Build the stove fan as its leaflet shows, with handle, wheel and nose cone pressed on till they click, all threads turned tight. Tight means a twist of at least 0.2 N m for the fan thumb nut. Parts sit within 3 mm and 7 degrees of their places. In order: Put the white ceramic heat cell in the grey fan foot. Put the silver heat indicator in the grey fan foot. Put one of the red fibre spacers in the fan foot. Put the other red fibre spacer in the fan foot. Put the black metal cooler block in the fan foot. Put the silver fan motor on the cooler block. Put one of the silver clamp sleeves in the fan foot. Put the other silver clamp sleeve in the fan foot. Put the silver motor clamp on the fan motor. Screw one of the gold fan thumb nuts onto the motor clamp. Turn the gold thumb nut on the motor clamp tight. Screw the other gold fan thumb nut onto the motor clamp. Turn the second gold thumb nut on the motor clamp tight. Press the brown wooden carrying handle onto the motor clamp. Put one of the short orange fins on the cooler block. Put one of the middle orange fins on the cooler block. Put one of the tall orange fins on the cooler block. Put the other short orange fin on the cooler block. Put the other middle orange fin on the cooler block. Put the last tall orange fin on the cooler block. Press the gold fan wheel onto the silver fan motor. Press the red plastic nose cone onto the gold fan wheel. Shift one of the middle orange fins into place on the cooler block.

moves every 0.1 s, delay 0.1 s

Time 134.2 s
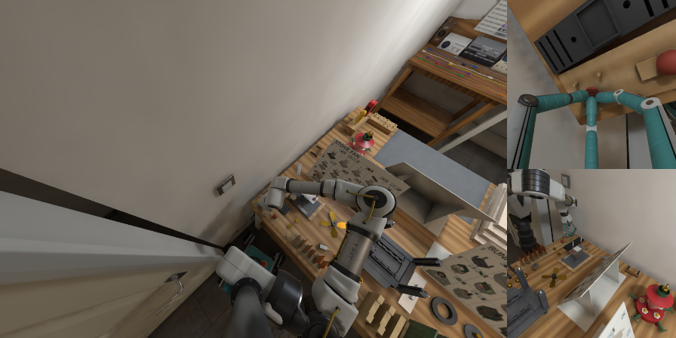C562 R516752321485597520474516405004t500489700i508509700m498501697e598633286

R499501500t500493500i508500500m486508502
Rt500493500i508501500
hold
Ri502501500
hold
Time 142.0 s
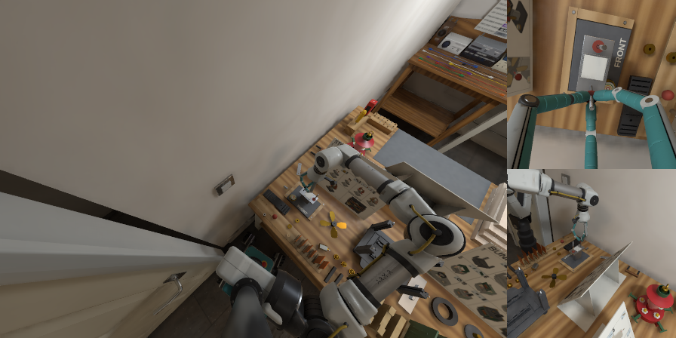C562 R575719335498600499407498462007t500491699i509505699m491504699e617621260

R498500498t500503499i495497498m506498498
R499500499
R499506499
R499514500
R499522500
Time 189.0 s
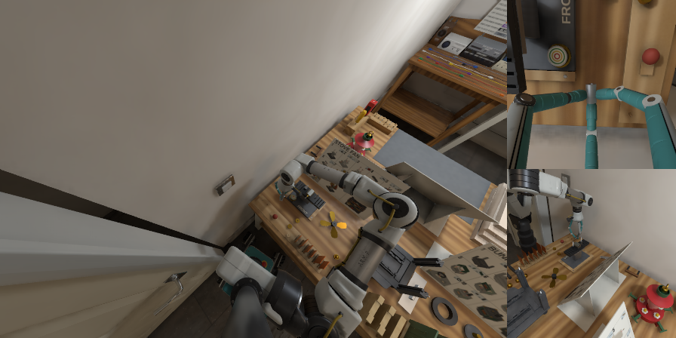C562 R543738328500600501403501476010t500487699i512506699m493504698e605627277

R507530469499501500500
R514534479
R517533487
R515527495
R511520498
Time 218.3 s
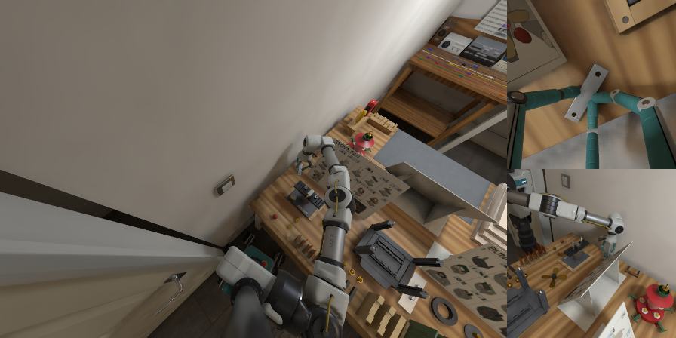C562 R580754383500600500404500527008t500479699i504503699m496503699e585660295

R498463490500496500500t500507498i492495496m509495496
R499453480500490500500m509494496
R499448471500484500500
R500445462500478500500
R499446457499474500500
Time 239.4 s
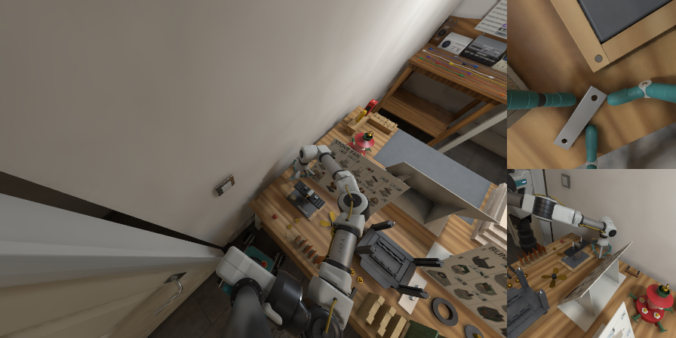C562 R576763372501600500405501532042t500472667i524514667m476514667e595658290

Rt500503500i498499500m502499500
Rt500508500i493496500m507496500
Rt500512500i490494500m510494500
Rt500511500i490494500m510494500
Rt500499499i500500499m500500499
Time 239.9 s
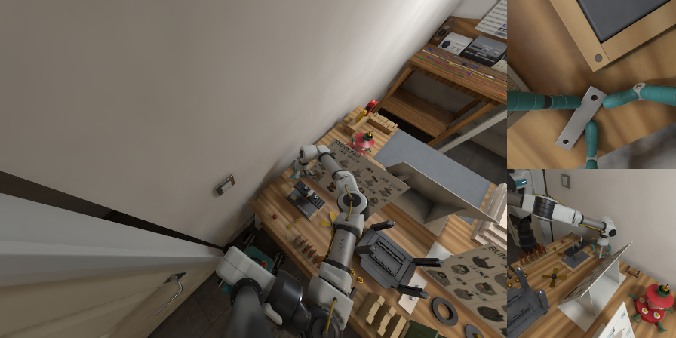C562 R576763372501600500405501533026t500480668i516511668m484511668e595658290

Rt500501497i500498497m500498497
hold
R499496500496500502500t500506498i496496498m504496498
R499492500491500504500t500506499
R500490502487500505500m503497499
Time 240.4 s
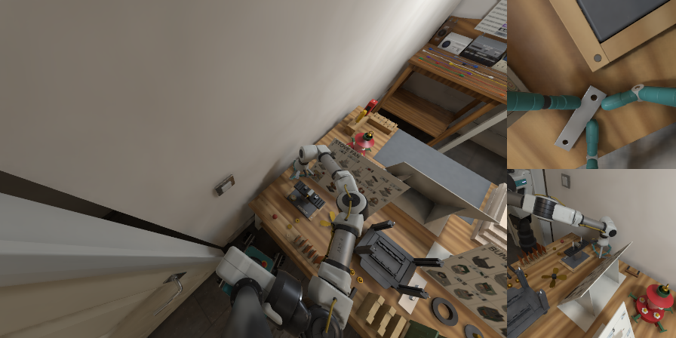C562 R575763372499600496405500532022t500482666i515509666m486509666e593660291

R500490502485500505500
R499490501485500505500
R498491500488500504500
R497493498493500503500
hold
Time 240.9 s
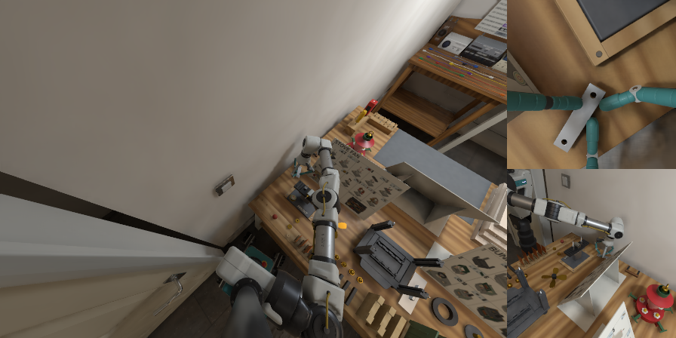C562 R575759371492597478405499532022t500481667i514509666m487509665e571674299

hold
hold
hold
R498498497
hold
R498497497
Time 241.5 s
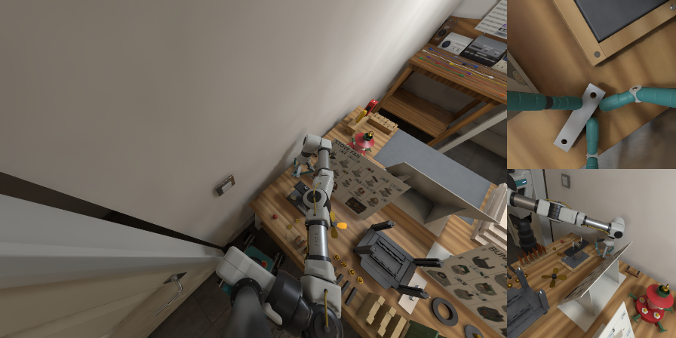C562 R576759371491597477405499533022t500481667i514509666m487509665e568676299

R499495497e504499500
R499494496e512492498
R500494493e524486496
R499494490e531481494
R499495487
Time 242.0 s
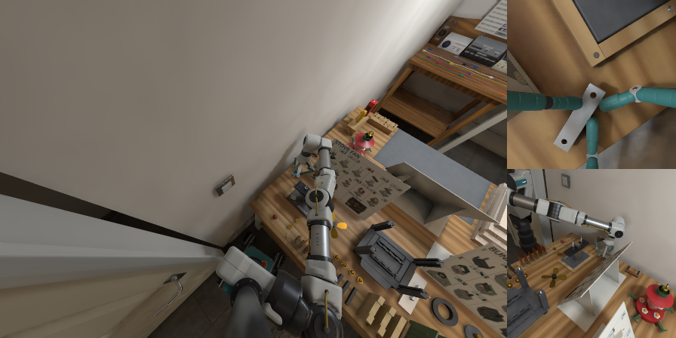C562 R576758370492597477405500533022t500481667i514509666m487509665e575671298

R499497486
R499498485
R500498485
R500499485
R500499486
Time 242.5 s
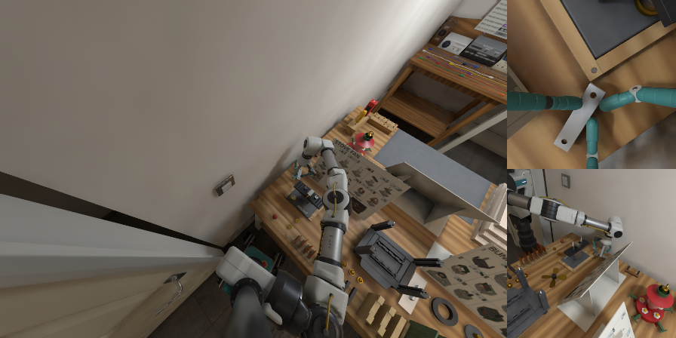C562 R576757365492597477405500533022t500481667i514509666m487509665e587664294

R499499486
R499500488
R499501492t500505498m500498501
R499502496
R499503498
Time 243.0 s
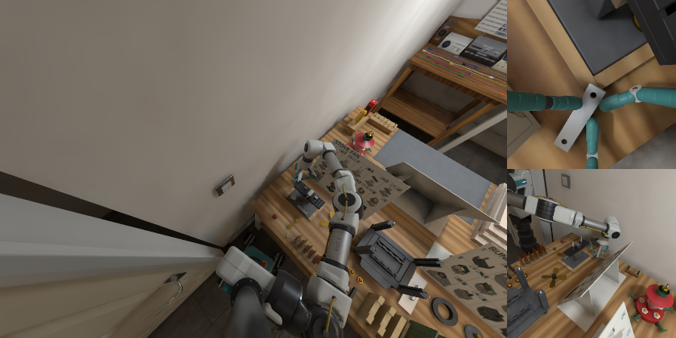C562 R576758361491597477405499533022t500482667i514510666m486509667e592662291

R499504499t500503499i500498500
Rt500501500i500499500m500499499
Rt500499500i501500500m499500500
Rt500498500i502501500m498501500
Rt500497500
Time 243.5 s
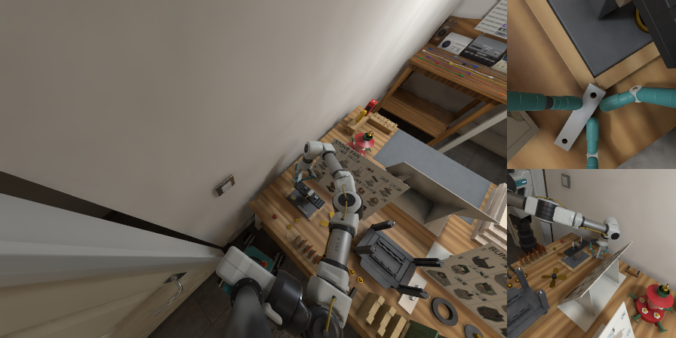C562 R576759361491597477405499533022t500481667i514510666m486509666e592663292

Rt500496500i503502500m497502500
Rt500492500i506503500m493504500
Ri507503501m493503501
Rt500496501m494502501
hold
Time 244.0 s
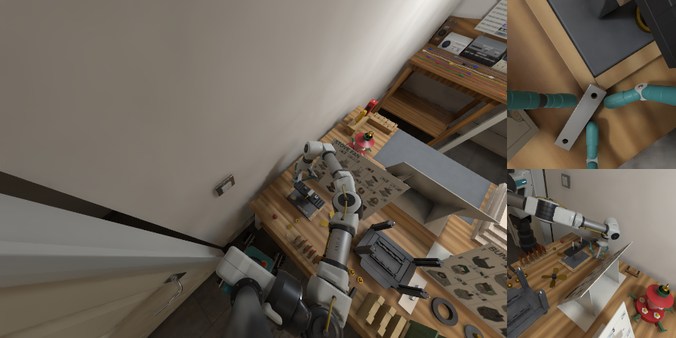C562 R576759361491597477405499533039t500472667i522513666m478513667e592663292

hold
R499497500
R500496502502500499500
R501497505504500498500
R502499507506500497500
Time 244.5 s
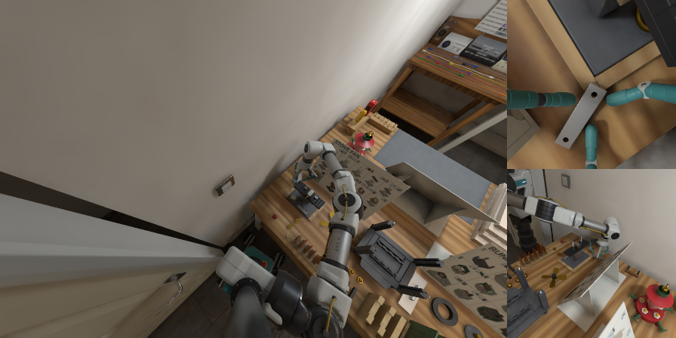C562 R576759362492597479405500533041t500472668i523514667m477514667e593662291

R502500509506500497500i501500501
R502500508506500498500
R501500505504500498500
hold
hold
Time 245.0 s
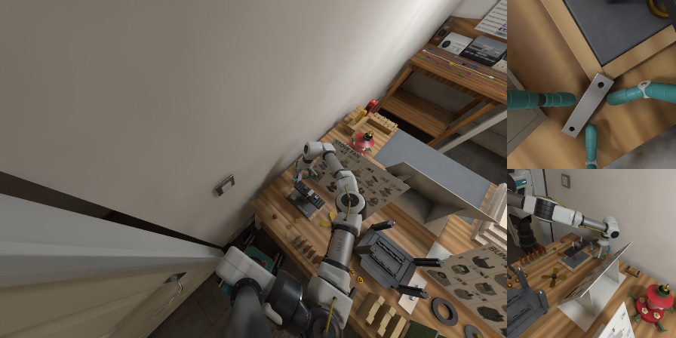C562 R578759365495599485405500532042t500472668i524514668m477514667e594660291

hold
R499501500
R499504500499501500500
R498506500498501501500
R498507500498501501500
hold
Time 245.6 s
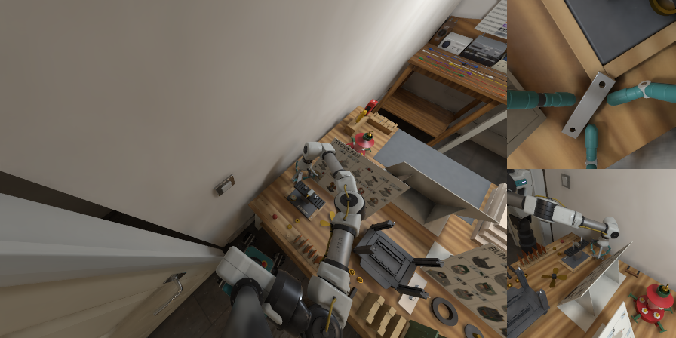C562 R578761365495599484406500533042t500472668i524514668m477514667e592663291

hold
hold
Rt500503500i497498500m502499500
Rt500505500i495497500m504497500
Rt500505500
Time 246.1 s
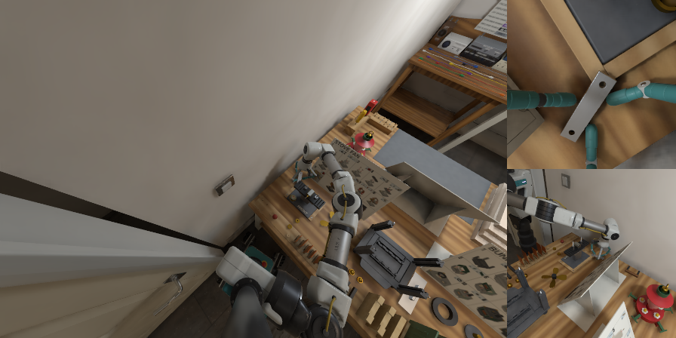C562 R578762365494599484406500534037t500475668i521512668m478513667e592663292

Rt500505500i495497500m504498500
Rt500505500i495497500m504498500
Rt500500499m504498500
Rt500499499i500500499m504497500
Rm504497500
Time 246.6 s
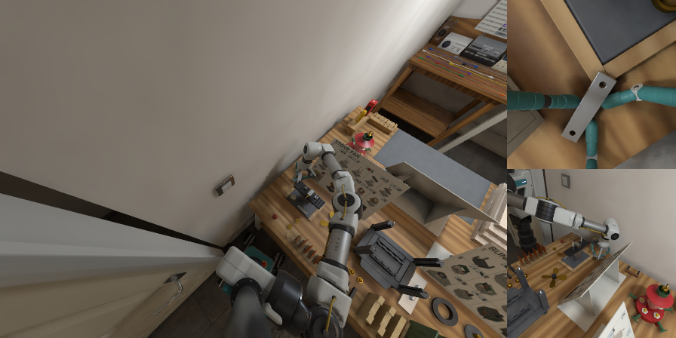C562 R578762365494599484406500534027t500477668i516510668m484510668e592663292

Ri499499499m500499500
Rt500504498i496497498m502498498
Rt500506497i493495497m505497496
Rt500507497i493495497m506496496
Ri495496498
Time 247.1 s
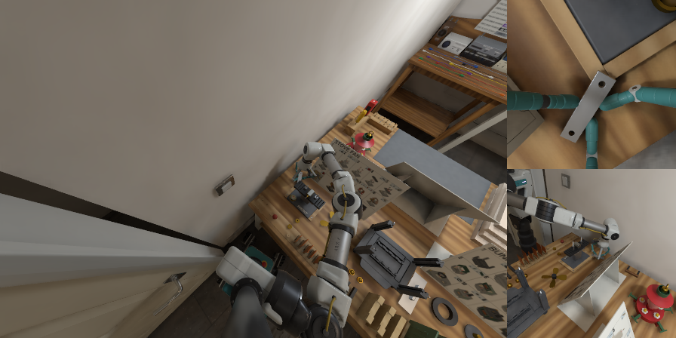C562 R577762365494599484406500533022t500478667i513509666m487509666e592663292

Rm502496499
Ri498496499
hold
Ri497496498m504497498
hold
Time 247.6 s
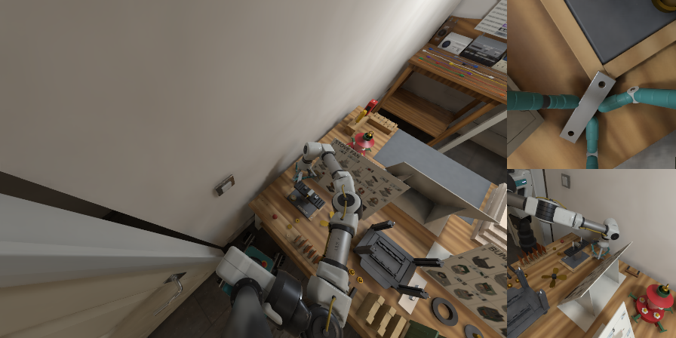C562 R577762365494599484406500534021t500478667i512508666m488508666e592663292

hold
R499495500
R499491500
R499488499
R498487499
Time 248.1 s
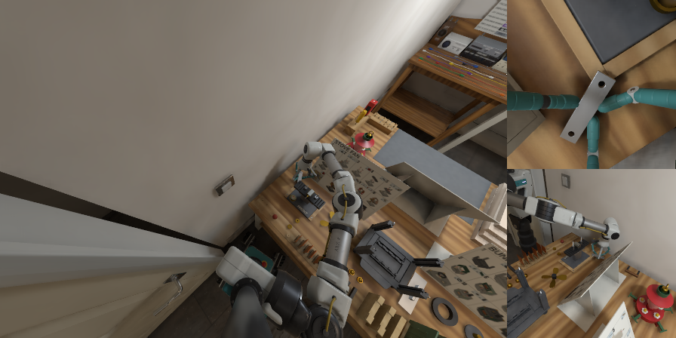C562 R578760365494599484406500533020t500478667i512508666m489509666e592662291

R498486499m501496499
R498487499
R499491499
hold
hold
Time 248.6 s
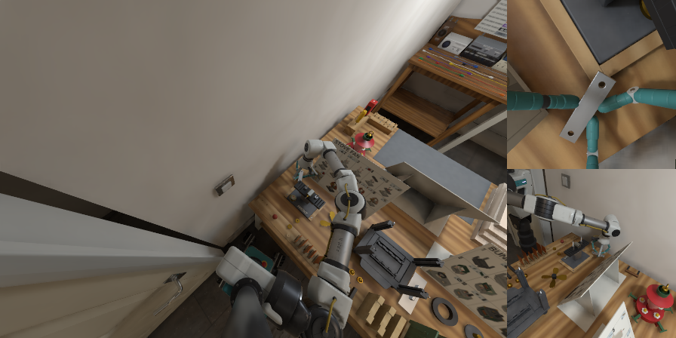C562 R577756365494599484406500533021t500478667i511508666m489508666e593660291

R499498500
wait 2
R499487499
R499474498
R499456496500497500500
R498444493501492500500
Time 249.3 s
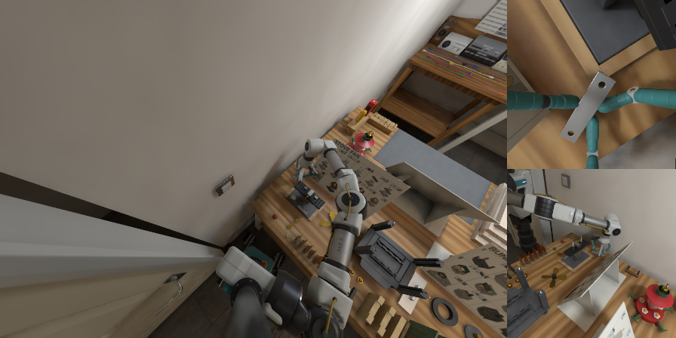C562 R578751365494599484406500533021t500478667i511508666m489508666e594655290

R499435489503483501500
R499432483505474502500
R500433476507466502500
R501436469508462502500
R501444460508460501500
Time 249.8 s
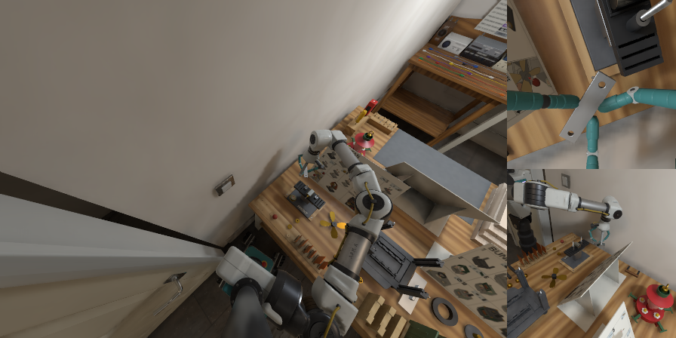C562 R578726359497599489400497503021t500478667i511508666m489508666e605636280

R502453453507459501500
R503466445506460500500e537474449
R504479440505462499500
R504495440505468499500
R503507445504474499500
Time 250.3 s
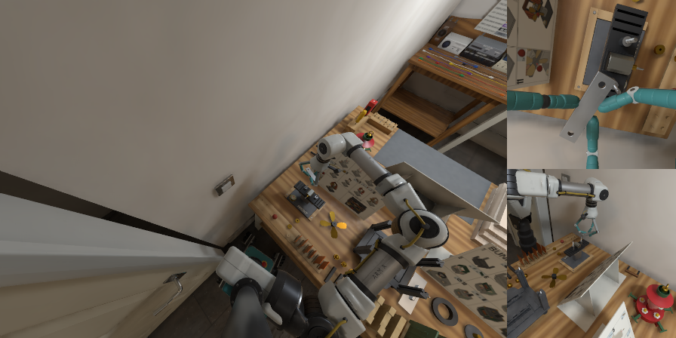C562 R580710339501600499414500448020t500478667i511508666m489508666e620625259

R502516460502483499500
R500518477
R499514490499496500500
R498507497
hold
